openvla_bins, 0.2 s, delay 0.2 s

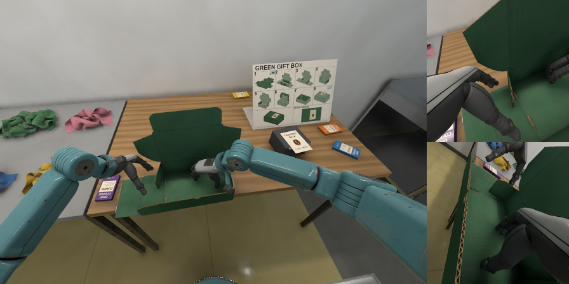R -27 148 632, -1 68 73, -91 -31 27, 69, tips 15 4 124, 21 88 126, 4 88 125. L -229 125 579, 48 70 53, 16 52 -84, 96, tips 15 12 123, 21 -101 126, 4 -106 125. Base. Head -8 47. Camera 1359, 0 -68 -73

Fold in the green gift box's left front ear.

128 128 128 128 128 128 191 128 128 128 128 129 127 128 128 128 139 141 115 123 121 140 255 128 128 128 128 128 128 128 128 128 128 128 128 128 128
